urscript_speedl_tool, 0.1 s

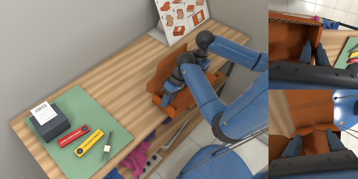R 281 818 745, -1 100 1, 69 1 -73, 67. L 129 836 591, -31 91 -27, -67 -41 -62, 17. Base. Camera 890, -1 78 63, 100 1 0

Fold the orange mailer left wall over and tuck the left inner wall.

speedl(in_tool([0.000, 0.000, 0.000, 0.00, 0.00, 0.00]), a=5) # right
rq_move(71) # right
speedl(in_tool([0.001, -0.003, 0.000, -0.26, -0.04, 0.01]), a=5) # left
rq_move(232) # left
set_base([0.000, 0.000, 0.00])
